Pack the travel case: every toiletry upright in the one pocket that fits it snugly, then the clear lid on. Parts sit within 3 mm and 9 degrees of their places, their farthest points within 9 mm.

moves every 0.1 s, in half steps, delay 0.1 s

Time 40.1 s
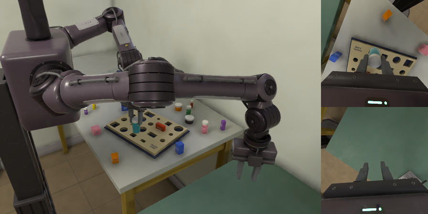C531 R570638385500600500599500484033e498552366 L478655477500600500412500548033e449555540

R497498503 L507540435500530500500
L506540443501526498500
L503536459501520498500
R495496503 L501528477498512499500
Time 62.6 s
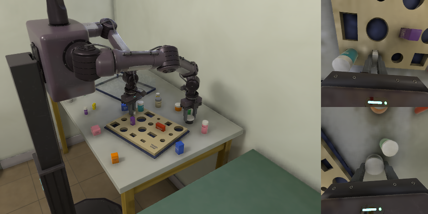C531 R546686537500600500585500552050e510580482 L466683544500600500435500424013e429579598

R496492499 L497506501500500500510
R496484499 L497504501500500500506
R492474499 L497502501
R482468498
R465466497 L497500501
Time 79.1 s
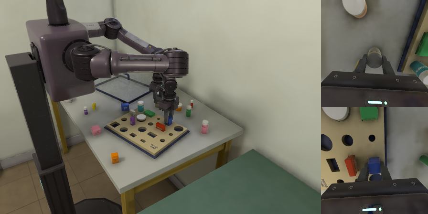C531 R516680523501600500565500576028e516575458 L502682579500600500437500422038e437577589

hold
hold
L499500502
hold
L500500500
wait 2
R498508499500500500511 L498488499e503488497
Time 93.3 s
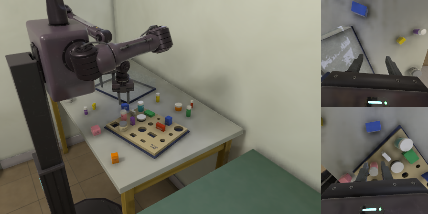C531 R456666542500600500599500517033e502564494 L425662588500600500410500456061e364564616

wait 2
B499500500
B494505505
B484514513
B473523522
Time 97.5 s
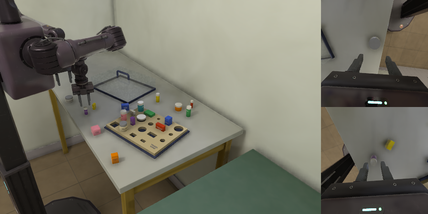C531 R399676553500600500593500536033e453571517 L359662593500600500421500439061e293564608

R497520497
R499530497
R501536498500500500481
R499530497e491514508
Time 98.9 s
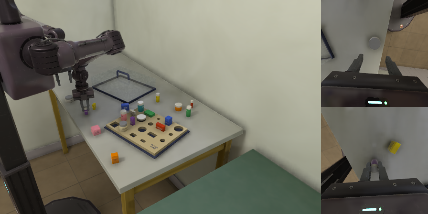C531 R398683553500600500593500536018e451575519 L359663593500600500421500439061e293564609

R521426488 L508524490500506500500
R543422479 L508534488500508500500
R565428469 L511540487500508500500e528520511
R583446460 L513540487500508500500e524524510
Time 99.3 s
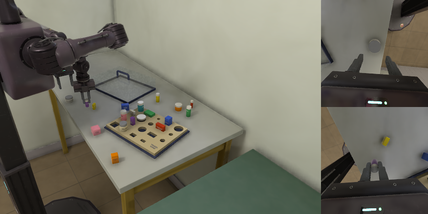C531 R403669551500600500593500536018e457566512 L360668592500600500418500443061e297567610

R593466455 L510534489500508500500
R596484454e546478414 L507528492
R597494455e537482413 L503522492500504500500e511516506
R597498455e534492410 L499514496e504518501
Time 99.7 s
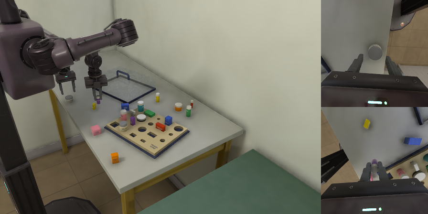C531 R424661542499600500593501536018e469558493 L363677590500600500415500447061e302571612

R597498455501502498500e527496412 L499508497e502514501
R597500455e520498416
R599500455e514504420
R599500455e508502425
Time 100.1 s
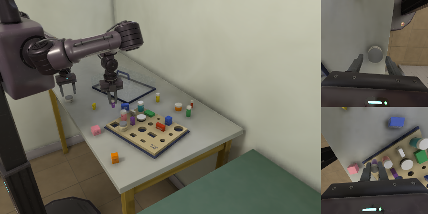C531 R445660532500600500593500535018e475557473 L363679590500600500415499448061e302574612

R598500453e503500429
R597500455e502518437 L499500497
R597500457e501522439
R597500455500502500500
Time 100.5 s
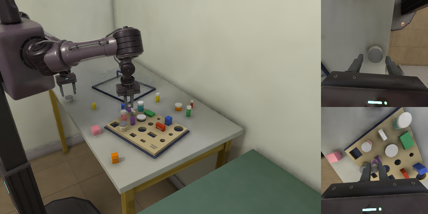C531 R468660522500600500594500535018e476559456 L363679590500600500415500448061e302574612

R597500455
R597500457
R597500457
R597504457
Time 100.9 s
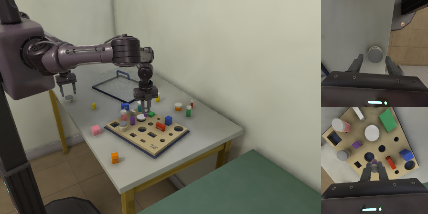C531 R490661512499600500594501535018e475562446 L363679590500600500415500448061e302574612

R595514456
R589526460
R579538465e508532520
R555548474499502497500e508536520
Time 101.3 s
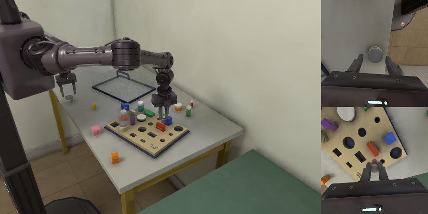C531 R511664503499600500594501535018e475564445 L363679589500600500415500448061e302574612

R529554482e507532523
R510542495501500498500e505530516
R500526500e505522510
R496512499
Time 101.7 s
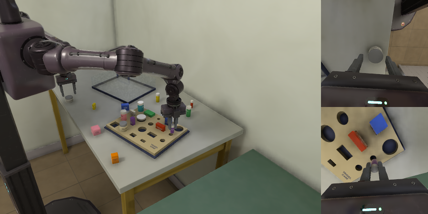C531 R520675499500600500594500534018e476572448 L363679590500600500415500448061e302574612

hold
R496498501
hold
hold
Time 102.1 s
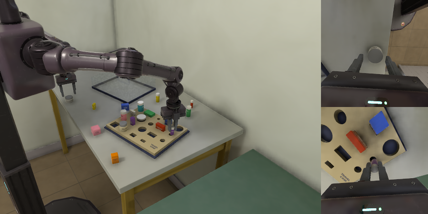C531 R520677499500600500594500534018e476573448 L363679589500600500415500448061e302574612

hold
R496496501 L496500501
R495496503 L495500503
hold
hold
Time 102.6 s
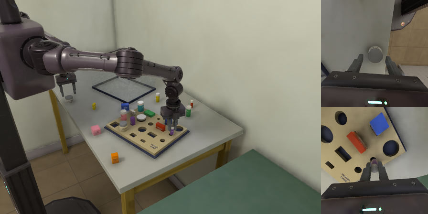C531 R520677499500600500594500534018e476573448 L363679590500600500415500448061e302574612

hold
hold
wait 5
R494498500 L496506499
R490498499 L494516498
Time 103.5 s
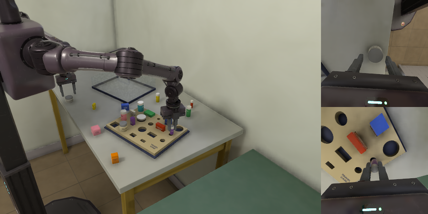C531 R520677499500600500594500534018e476573449 L363679590500600500415500448061e302574612

R492500499 L494524500
R496504501 L496528499501500498497
R498508499 L498522499
R498512499 L498512499
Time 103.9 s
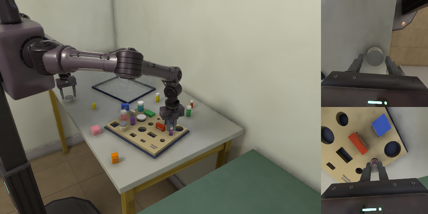C531 R519678499500600500594500534018e476573448 L362685590500600500415500448061e303576612

R496516499
R496518499
R499516497 L496500499500500500497
R499514497 L498500499
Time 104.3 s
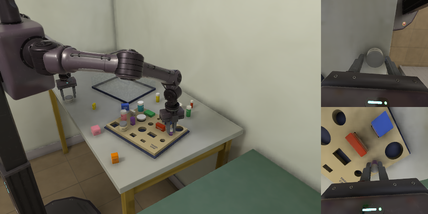C531 R519682499500600500594500534018e477575449 L362686590500600500415500448055e303577612

L498500499500500500497
hold
L501498498500500500497
L501498498
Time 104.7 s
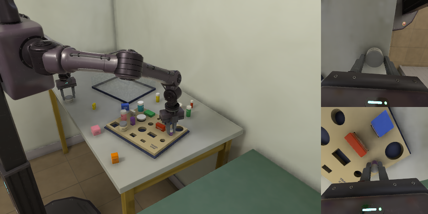C531 R519682499500600500594500534018e477575450 L362686590500600500415500448049e303577612

L501498498500500500497
hold
L503498499500500500497
hold
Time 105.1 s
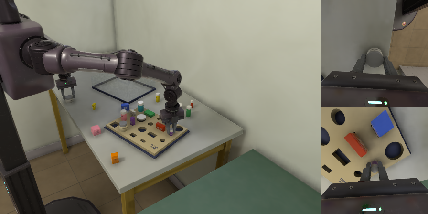C531 R519682499500600500594500534018e477575450 L362686590500600500415500448046e303577612

hold
hold
R496506499500500500511 L500494500
L499488502
R496504499 L499482508500496500500
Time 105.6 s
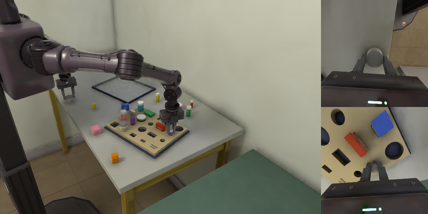C531 R519682500500600500594500534018e477575450 L362685590500600500415500448045e303577612

R496502499 L499476515500494500500
L499468521500492500500
R498494499 L496462524500490500500
L495458528500490500500
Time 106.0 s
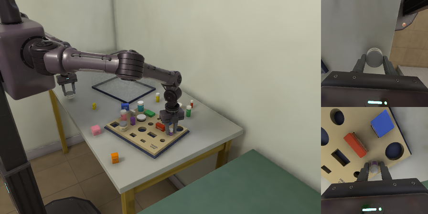C531 R519683500500600500594500534029e477575450 L363679594500600500418500443045e300575612

R497492497 L495458528500490500500
R497482497 L496464526500490500500
R496468501 L499470523500492500500
R488448504 L497476520502494501500
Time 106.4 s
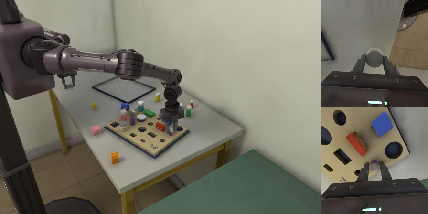C531 R519680499500600500594500534029e477575449 L362671600500600500422500437045e295572610

R477434513500502500500 L497482516502494501500
R449442527500508500500 L497490509500496500500
R423460542500510500500 L498498506
R411480550500510500500e502490513 L497500503
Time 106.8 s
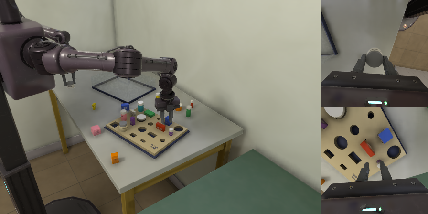C531 R511668504500600500595500530029e476571445 L362668603500600500424500435045e294571610

R410492554499512502500e506492527 L497500501e508492503
R408496554499512502500e506500532
R408498554500512500500e506502538
R409500552500512500500e506502544
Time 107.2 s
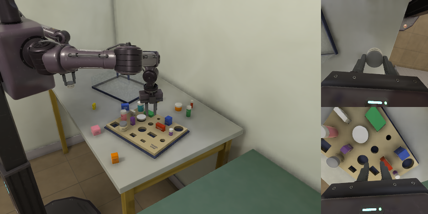C531 R491666517500600500598500522029e476569448 L362668604500600500424500435045e294570610

R407498551499512502500e506502551
R406496553500510500500e504502556
R408496554500510500500e502504562
R411496552501512503500e499504567
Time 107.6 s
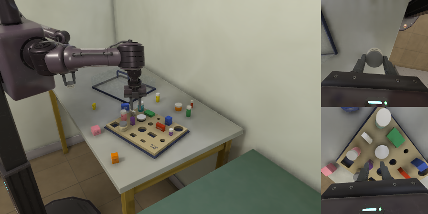C531 R470666529501600500599499513029e477570459 L362668604500600500424500435045e294571610

R411498552501512503500
R409500552500512500500e489494583
R409498552500512500500e480486592
R411494552500512500500e474488590
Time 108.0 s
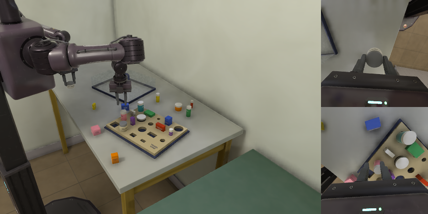C531 R451665541500600500600500504029e476570475 L362668604500600500424500435045e294571610

R409496552500512500500e468488588
R409498552502512501500e463492585
R411498550502512501500e458500581
R409498550500512500500e452508581
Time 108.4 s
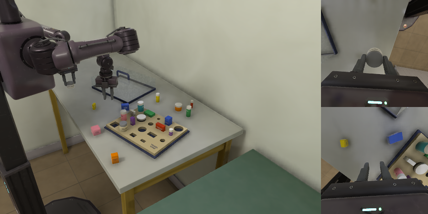C531 R430665554500600500600500495029e469567495 L362668604500600500424500435045e294571610

R411500550500512500500e441496581
R417514546500510500500e437500576
R430530540502508501500e444522559
R454546525502506501500e461536540 Le506500502
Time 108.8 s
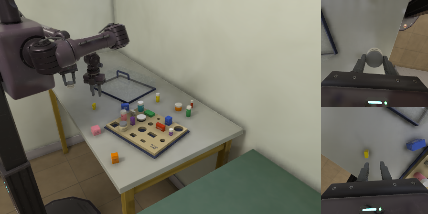C531 R411667566500600499599500486029e457567513 L362668604500600500424500435045e294571610

R480552510
R494542500
R500530494e497532501
R501512498e501520498
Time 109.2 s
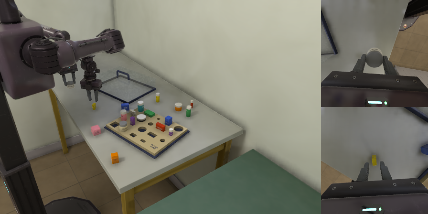C531 R407677568500600500599500484029e451574519 L362668604500600500424500435045e295570610

Re497508503
hold
hold
hold
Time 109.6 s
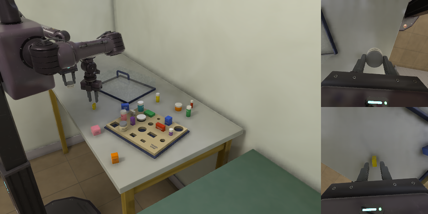C531 R406678569500600500599500484029e451577519 L362668604500600500424500435045e294571610

hold
R504500495
R504500493 L502498494
hold
L499498496
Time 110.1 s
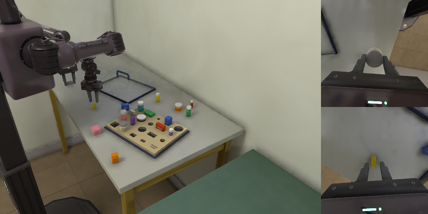C531 R407679568500600500599500485029e451577518 L362668604500600500424500435045e295571610

R499498496
hold
R501500496
R499508496
